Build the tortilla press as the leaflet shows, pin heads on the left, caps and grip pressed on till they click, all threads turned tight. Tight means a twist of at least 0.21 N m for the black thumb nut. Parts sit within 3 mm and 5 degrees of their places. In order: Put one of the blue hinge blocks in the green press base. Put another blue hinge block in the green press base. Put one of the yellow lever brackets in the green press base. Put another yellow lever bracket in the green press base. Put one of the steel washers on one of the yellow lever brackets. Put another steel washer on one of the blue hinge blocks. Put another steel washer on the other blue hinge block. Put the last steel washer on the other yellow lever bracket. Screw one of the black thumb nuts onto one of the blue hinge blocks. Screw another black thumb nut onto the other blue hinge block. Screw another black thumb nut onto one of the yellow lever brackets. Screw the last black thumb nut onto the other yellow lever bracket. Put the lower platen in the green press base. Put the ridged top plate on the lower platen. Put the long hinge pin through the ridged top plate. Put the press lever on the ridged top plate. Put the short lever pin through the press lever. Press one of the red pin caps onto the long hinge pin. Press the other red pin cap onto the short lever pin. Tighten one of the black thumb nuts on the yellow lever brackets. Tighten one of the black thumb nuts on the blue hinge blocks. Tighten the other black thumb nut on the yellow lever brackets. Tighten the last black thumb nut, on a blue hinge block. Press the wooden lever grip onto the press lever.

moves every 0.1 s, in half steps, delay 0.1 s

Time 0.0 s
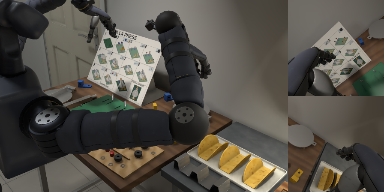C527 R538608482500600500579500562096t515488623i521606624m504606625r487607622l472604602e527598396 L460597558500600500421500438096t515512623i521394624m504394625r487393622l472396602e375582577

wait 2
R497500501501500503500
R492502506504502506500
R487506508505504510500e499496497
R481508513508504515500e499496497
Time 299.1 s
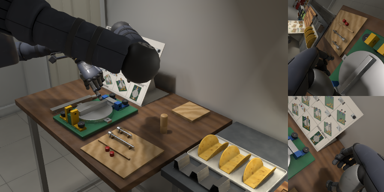C527 R491623520500600500539500592038t515521625i521573625m504574625r488574622l473576609e501571419 L451649537519597514443500582072t515512623i515394624m506456574r490460566l479461560e354615556

hold
hold
hold
L501500498
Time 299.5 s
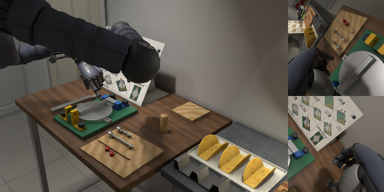C527 R491623520500600500539500592038t515521625i521573625m504574625r488574622l473576609e501570419 L451649537519597514443499582072t515512623i515394624m506456574r490460566l479461560e354617552

L505496491497500497500
L511492480492500493500
L519488468488500492500e505500497
L526482454483500488500e508498502
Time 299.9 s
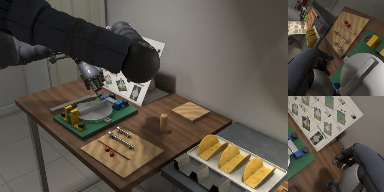C527 R491623520500600500539500592038t515521625i521573625m504574625r488574622l473576609e501570419 L453648535521597511443503582072t515512623i515394624m506456574r490460566l479461560e354617551

L529474442478500484500e508498502
L532466433472498482500e507500498
L534458423466498483500e509498499
L534450414460496481500e511500499
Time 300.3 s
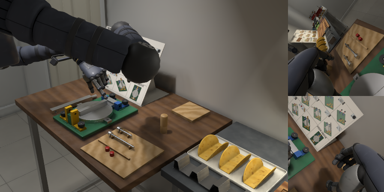C527 R492623520500600500539500592038t515521625i521573625m504574625r488574622l473576609e501570419 L459643522531595496443522580072t515512623i515394624m506456574r490460566l479461560e356617551

L533444412456494481500e511500499
L529436411449494483500e511500497
L527430412444492486500e513498498
L525426418440488491500e514498496
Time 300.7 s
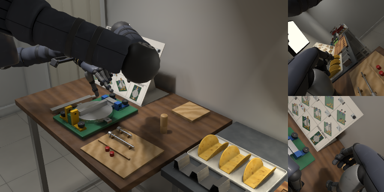C527 R491623520500600500539500592038t515521625i521573625m504574625r488574622l473576609e501570419 L467630502543584468445553565072t515512623i515394624m506456574r490460566l479461560e359617551

L520424425436486496500e516500497
L518426432433484499500e516500497
L518432445431482505500e516498497
L517442459431480513500e516498495
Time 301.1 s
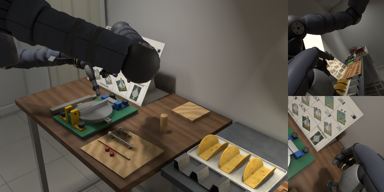C527 R491623520500600500539500592038t515521625i521573625m504574625r488574622l473576609e501571419 L472613484551560439443577528072t515512623i515394624m506456574r490460566l479461560e362616551

L518456470431478519500e516500495
L519472479433476524500e518498495
L526486492443472528500e525496495
L537498504455468528500e534490499
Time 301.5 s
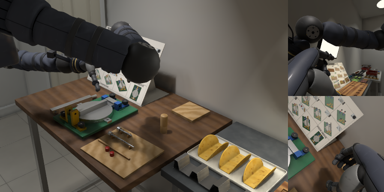C527 R491623520500600500539500592038t515521625i521573625m504574625r488574622l473576609e501570419 L476603477556532424432570479072t515512623i515394624m506456574r490460566l479461560e366616550

L546510513472466527500e547482505
L546524519488464530500e554476507
L540540519497466535500e556474508
L528554518504468539500e554472507
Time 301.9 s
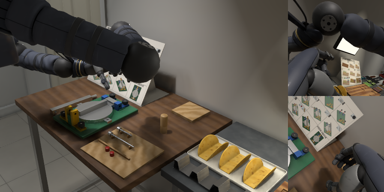C527 R491623520500600500539500592038t515521625i521573625m504574625r488574622l473576609e501570419 L485604479568527432429547448072t515512623i515394624m506456574r490460566l479461560e375612550

L515566518509472543500e553472507
L503572518515474545500e551470506
L491574520521476547500e547470503
L481570521522480547500e544470502
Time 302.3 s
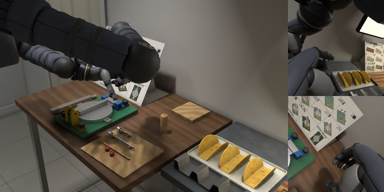C527 R491623520500600500539500592038t515521625i521573625m504574625r488574622l473576609e501571419 L489619484569552450430529434072t515512623i515394624m506456574r490460566l479461560e386607552

L474568523525484546500e540470500
L467560525526486542500e536472499
L462552527527488540500e532474500
L462544526526490538500e530476499
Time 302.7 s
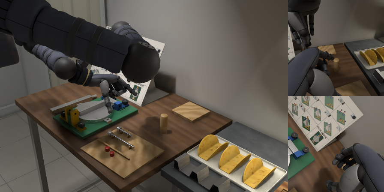C527 R492623520500600500539500592038t515521625i521573625m504574625r488574622l473576609e501570419 L483635489552580470432518429072t515512623i515394624m506456574r490460566l479461560e394601552

L464536526523492533500e526478498
L467526523520494528500e520482498
L470518520516494522500e515486499
L476514515513496517500e513490500
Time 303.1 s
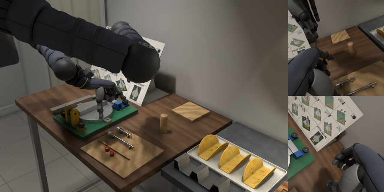C527 R492623520500600500539500592038t515521625i521573625m504574625r488574622l473576609e501570419 L475643495533594488432514428072t515512623i515394624m506456574r490460566l479461560e399596552

L484508510509498511500e509492499
L492504506504498506500
L497502501501500503500
hold
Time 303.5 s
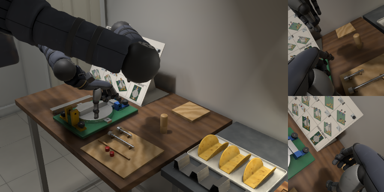C527 R492623520500600500539500592038t515521625i521573625m504574625r488574622l473576609e501570419 L471645498524597495433513427072t515512623i515394624m506456574r490460566l479461560e401594552

L500498500
hold
L499510502t500489502i500505502
L500542500t500483502i500511502e478532484
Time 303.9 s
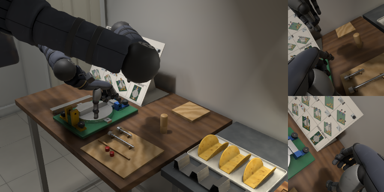C527 R492623520500600500539500592038t515521625i521573625m504574625r488574622l473576609e501570419 L470645498524597495432513428072t515512623i515394624m506456574r490460566l479461560e401594552

L500570500i500511501e466550474
L498582499t500489500i500512500e462552469
L500572500501500498500t500491499i500510499e471540472
L498542499t500489499i500512500
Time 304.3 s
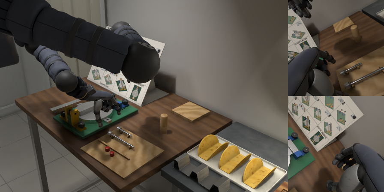C527 R491623520500600500539500592038t515521625i521573625m504574625r488574622l473576609e501570419 L471658498523597495432513428048t515495625i515407625m506456574r490460566l479461560e395603548

Lt500488500i500513500
Lt500489500i500513500
Lt500491500i500512500
Lt500496500i500507500
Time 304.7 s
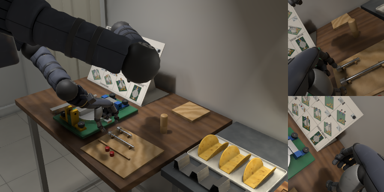C527 R492623520500600500539500592038t515521625i521573625m504574625r488574622l473576609e501570419 L470663498524597495432513428027t515482624i515423625m506456574r490460566l479461560e393605546

Lt500496499i500506499m500500499r500499499l500500499
Lt500501500i499502500m500501500r500499500l501500500
Lt500497500i499502500m500500501
Lt501494499i501506499m500500499r500500499
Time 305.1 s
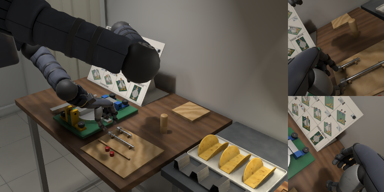C527 R491623520500600500539500592038t515521625i521573625m504574625r488574622l473576609e501570419 L470663498524597495432513428018t515477624i515431625m506456574r490460566l479461559e393605546

Lt502481496i503518495m500500497r500500497l500500498
Lt500499500i500501500m500499500r500501500l500501500
Lt500492498i500507498m500500499r500500499l500500499
Lt499509502i498490503m500500502r500500502l500500501
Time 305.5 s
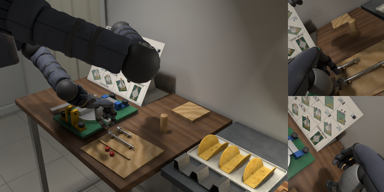C527 R492623520500600500539500592038t515521625i521573625m504574625r488574622l473576609e501570419 L470663498524597495432513428001t516465622i517442623m506457572r490460564l479461558e393605546

L500502500
L500514500e490512491
L500530500e479524481
L500538500e473528474
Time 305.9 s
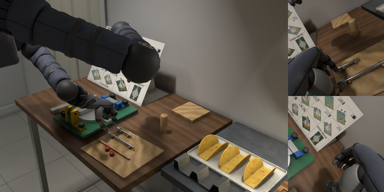C527 R492623520500600500539500592038t515521625i521573625m504574625r488574622l473576609e501571419 L471664498524597495432513428013t515473624i515433625m506457574r490460566l479461559e393606545

L499538502e473526472
L498524499e483516482
Le494508492
L500500500
